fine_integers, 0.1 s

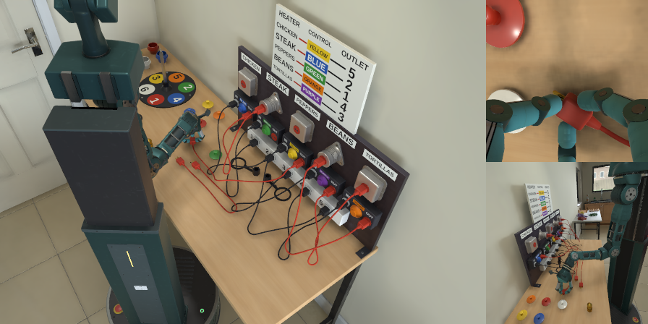R 472 -137 26, 25 1 -97, -96 -12 -25, 22, tips 0 -15 150, 18 10 152, -20 11 152. Base. Camera -856 -376 1308, 68 0 -73, 2 -100 1
47232,-13747,2638,-22050,19601,-2757,2225,0,-1475,14978,1800,1039,15159,-1969,1137,15168,0,0,0

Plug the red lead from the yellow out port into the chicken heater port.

47333,-13747,2431,-22048,19610,-2760,747,0,-1435,14911,832,458,14675,-959,631,14758,6,0,3
